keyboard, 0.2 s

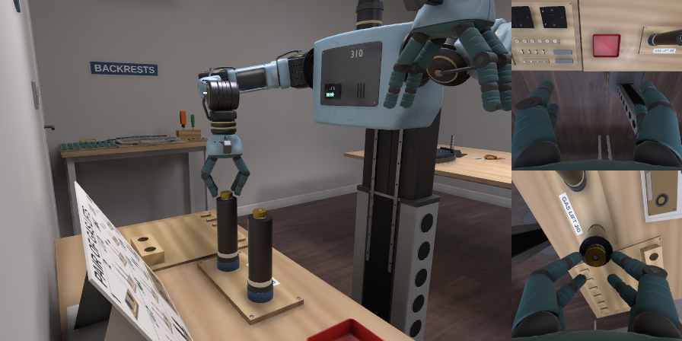R -75 216 796, 0 100 0, -98 0 -19, 38, tips 18 -27 131, 19 27 131, -19 24 131, -19 -24 131. L 242 4 448, 0 100 0, -51 0 86, 112, tips 19 66 131, 19 -66 131, -19 -66 131, -19 66 131. Base. Camera 416, 0 21 98, 100 0 0

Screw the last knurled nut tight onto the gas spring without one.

R> a6 r1 s5 q25 x4
